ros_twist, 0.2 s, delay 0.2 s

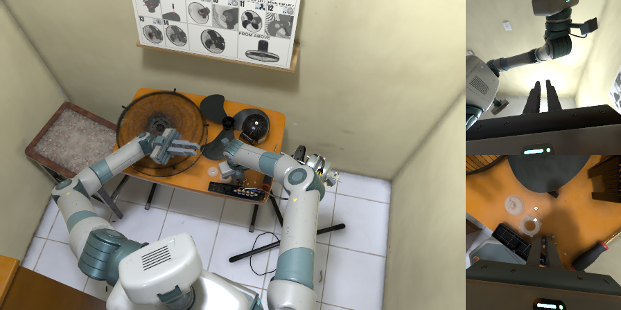R 587 116 667, 0 0 -100, 70 -71 0, 12. L 523 244 960, 0 -87 50, 100 1 0, 15. Base. Camera -2 -182 2259, 39 20 -90, 41 -91 -3

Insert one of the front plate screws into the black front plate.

right_twist: {linear: {x: 0.001, y: 0.000, z: 0.007}, angular: {x: 0.00, y: 0.00, z: 0.00}}
right_gripper: {position: 0.012}
left_twist: {linear: {x: 0.002, y: 0.000, z: -0.001}, angular: {x: 0.00, y: 0.00, z: 0.00}}
left_gripper: {position: 0.015}
cmd_vel: {linear: {x: 0.000, y: 0.000}, angular: {z: 0.00}}
